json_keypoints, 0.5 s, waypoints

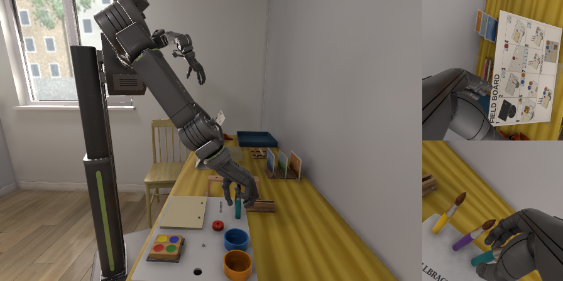R 257 -678 130, -2 -1 -100, 90 -44 -1, 25, tips 13 20 104, 19 58 105, 5 58 106, -8 34 54, -18 33 49. L 402 101 440, 6 47 -88, -56 74 36, 81, tips 13 10 103, 18 -89 104, 3 -90 105, -11 -90 102, -24 -88 86. Base. Camera 20 -1077 406, 37 89 -25, 92 -38 0
{"right": {"points": [259.1, -677.0, 250.0, 236.6, -667.9, 130.4, 277.2, -687.6, 129.7], "thumb": [12.7, 20.5, 104.3], "index": [19.5, 58.1, 105.2], "middle": [5.3, 58.4, 105.6], "ring": [-8.1, 33.7, 54.4], "little": [-18.2, 33.4, 48.8]}, "left": {"points": [394.9, 43.9, 545.3, 374.1, 138.1, 457.9, 430.8, 63.3, 421.8], "thumb": [12.7, 10.4, 103.3], "index": [17.7, -89.0, 104.3], "middle": [3.3, -89.5, 105.2], "ring": [-10.5, -90.1, 102.1], "little": [-23.6, -87.9, 85.7]}, "base": [0.0, 0.0, 0.000]}

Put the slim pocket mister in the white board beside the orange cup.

{"right": {"points": [258.8, -676.7, 285.3, 236.3, -667.6, 165.7, 276.7, -687.3, 165.0], "thumb": [12.9, 20.4, 104.3], "index": [19.5, 58.2, 105.2], "middle": [5.4, 58.2, 105.6], "ring": [-8.2, 34.3, 54.9], "little": [-17.9, 33.0, 50.0]}, "left": {"points": [394.8, 43.9, 545.3, 374.1, 138.1, 458.0, 430.7, 63.4, 421.7]}, "base": [0.1, -0.1, 0.000]}
